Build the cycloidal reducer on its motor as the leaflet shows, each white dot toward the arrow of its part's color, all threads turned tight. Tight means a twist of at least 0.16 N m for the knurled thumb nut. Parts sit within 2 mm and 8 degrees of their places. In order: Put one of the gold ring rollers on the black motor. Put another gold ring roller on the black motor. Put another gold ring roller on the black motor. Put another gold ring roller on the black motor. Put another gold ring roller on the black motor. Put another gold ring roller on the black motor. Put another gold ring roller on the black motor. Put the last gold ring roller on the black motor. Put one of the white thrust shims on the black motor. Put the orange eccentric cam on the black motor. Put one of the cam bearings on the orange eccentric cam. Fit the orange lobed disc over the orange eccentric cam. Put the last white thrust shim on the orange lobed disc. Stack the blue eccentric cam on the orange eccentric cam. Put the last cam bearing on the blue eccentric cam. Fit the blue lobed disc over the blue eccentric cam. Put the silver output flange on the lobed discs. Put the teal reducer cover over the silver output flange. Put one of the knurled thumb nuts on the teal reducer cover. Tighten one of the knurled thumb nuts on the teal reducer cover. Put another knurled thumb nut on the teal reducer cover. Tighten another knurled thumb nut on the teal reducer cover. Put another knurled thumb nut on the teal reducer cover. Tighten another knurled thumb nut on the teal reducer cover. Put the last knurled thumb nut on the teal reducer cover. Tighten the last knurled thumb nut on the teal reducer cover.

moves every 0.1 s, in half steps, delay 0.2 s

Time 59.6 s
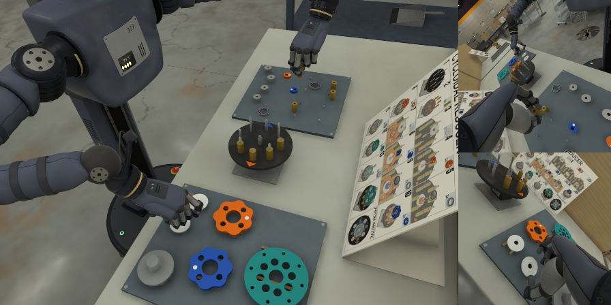C547 R455668361500600500600500490031t515515608i516579609m506543575r490540566l478539560e352615345 L531645457498600500565501576006t515464623i524444625m506443625r490457556l478459551e518617541

L430474418499530501500
L430476418499530501500
L431478417499528501500
L431482417497528503500
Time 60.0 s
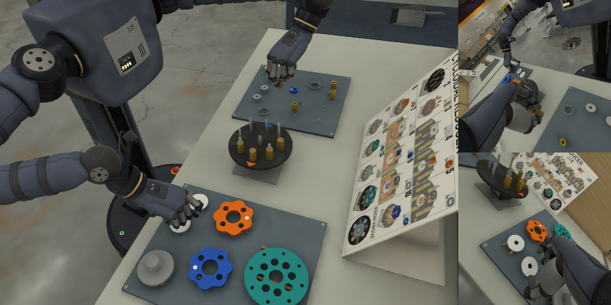C547 R455669361500600500600500490031t515515608i516579609m506543575r490540566l478539560e352615345 L516640440496600500581503559006t515464623i523444625m506443625r490457556l478459551e522615523

L430488418497530503500e493492402
L430490418499530501500e486488400
L432494421499528501500e480490403
L443510433499524501500e479496419
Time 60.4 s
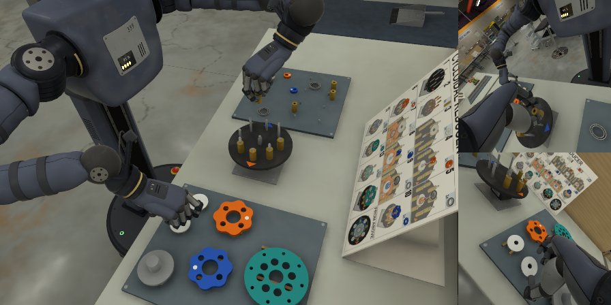C547 R455668360500600500600500490031t515515608i516579609m506543575r490540566l478539560e352614345 L501637422495600500592505540006t515464623i523444625m506443625r490457556l478459551e520613502

L458524449499520501500e480508438
L476532473499514501500e486518467
L491534492e495518491
L499524501
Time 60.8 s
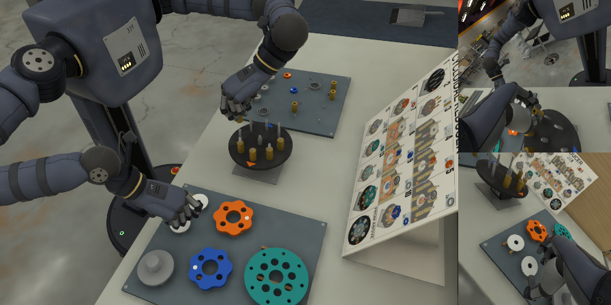C547 R455669360500600500600500490031t515515608i516579609m506543575r490540566l478539560e352615345 L491641410494600501597506526006t515464623i523444625m506443625r490457556l478459551e516614488

L501510501
hold
hold
hold
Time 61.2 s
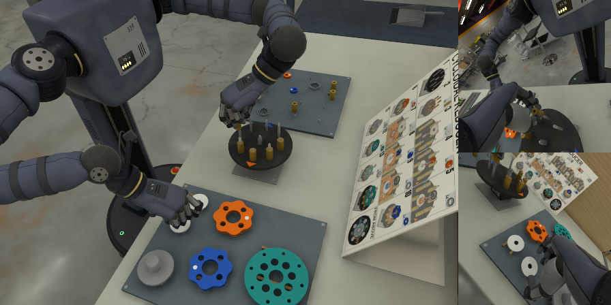C547 R455669360500600500600500490031t515515608i516579609m506543575r490540566l478539560e352615345 L491644410494600500597506525006t515464623i523444625m506443625r490457556l478459551e516616488

hold
L503500503497500500500
L504502504492500500500
L505504506492500500500
L504506504496500501500
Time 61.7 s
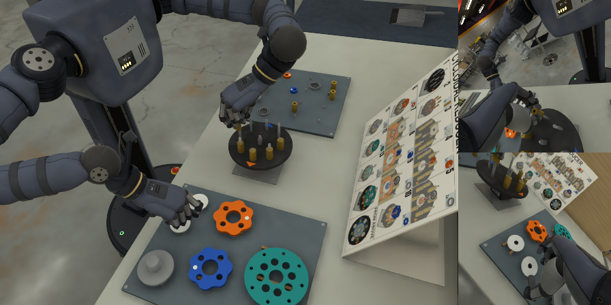C547 R455669360500600500600500490031t515515608i516579609m506543575r490540566l478539560e352615345 L492644410494600499597506525006t515464623i523444625m506443625r490457556l478459551e516617490

L501510501
L499512499
L499512499
L500512500
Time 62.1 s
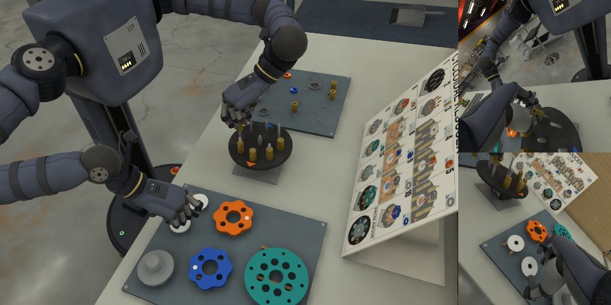C547 R455669360500600500600500490031t515515608i516579609m506543575r490540566l478539560e352615345 L492646411494600496597507525006t515464623i523444625m506443625r490457556l478459551e517619491

L501512501
L500510500
L500510500t501484494i498510496
L500510500
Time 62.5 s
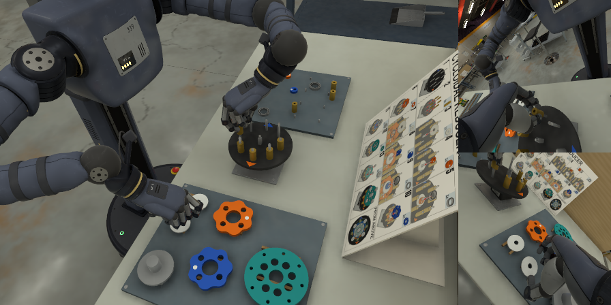C547 R455669360500600500600500490031t515515608i516579609m506543575r490540566l478539560e352615345 L492649411494600496597507525006t515464623i523444625m506443625r490457556l478459551e517620491

L500512500
L500512500
L500512500
L500510500
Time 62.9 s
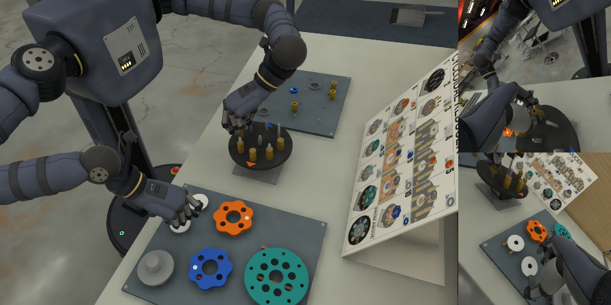C547 R455669360500600500600500490031t515515608i516579609m506543575r490540566l478539560e352615345 L492651411494600496597507525006t515464623i523444625m506443625r490457556l478459551e516621492

L500510500
L501510501
L501512501
L500508500
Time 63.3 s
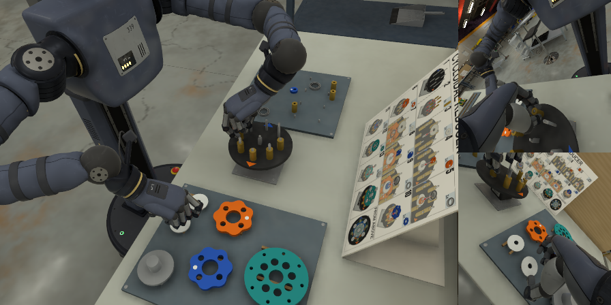C547 R455669360500600500600500490031t515515608i516579609m506543575r490540566l478539560e352615345 L492654411494600496597507525006t515464623i523444625m506443625r490457556l478459551e516623492

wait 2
Lt500490497i499506498m500505498
Lt500498500i500501500m500501500
Lt500501500i500499500m500499500
Lt500502500i500497500m500497500
Lt500503500i500496500m500496500
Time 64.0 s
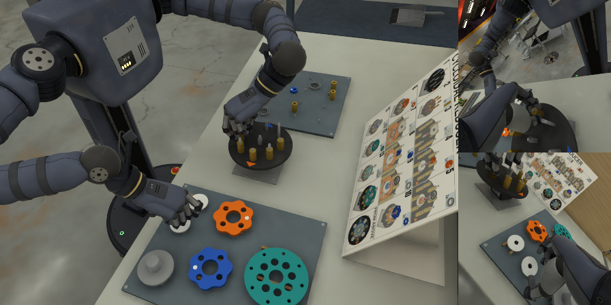C547 R455669360500600500600500490031t515515608i516579609m506543575r490540566l478539560e352615345 L492655411494600496597507525009t514466624i523442625m506442625r490457556l478459551e516623492

Lt500505500i500494500m500493500r500501501l500501501
Li500494500r500501502l501503503
Lr500502506l500502505
Lr500501504
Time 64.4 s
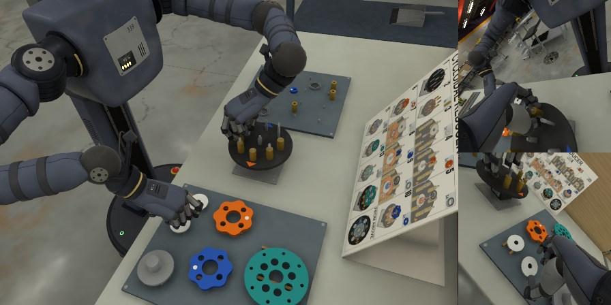C547 R455669360500600500600500490031t515515608i516579609m506543575r490540566l478539560e352615345 L492655411494600496597507525020t514471624i523437625m506436625r490458557l478460552e516623492

Lt501500501r500503504l500500502
L500490500m501500500r500502504l500499503
L500468500
L503444503t500502500i500498500m500498500l500500503e506464500
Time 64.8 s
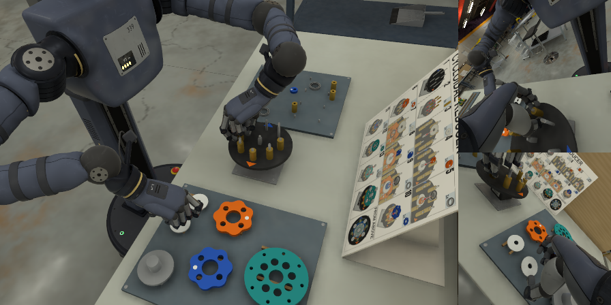C547 R455669360500600500600500490031t515515608i516579609m506543575r490540566l478539560e352615345 L492654411494600496597507525022t515471625i523435625m506435625r490461563l478461556e516623492

L508424506500496500500m500498500r500499501
L523424517501492499500r500499501l501500501
L552454540501488499500r500499501l501500501
L573486558501484499500
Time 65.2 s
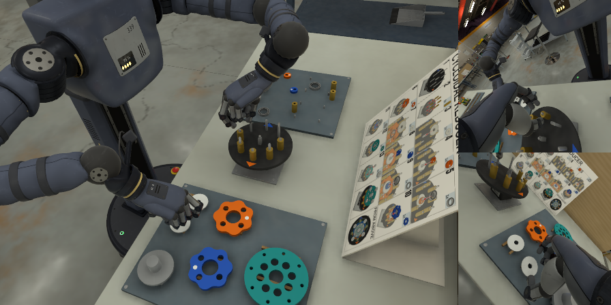C547 R455669360500600500600500490031t515515608i516579609m506543575r490540566l478539560e352615345 L494640412494600496596507528026t515473625i523433625m506433625r490460565l478461559e518615493

L583504566503484500500
L584510564503484500500e512500562
L583516563501484499500e509500564
L580520563503484497500
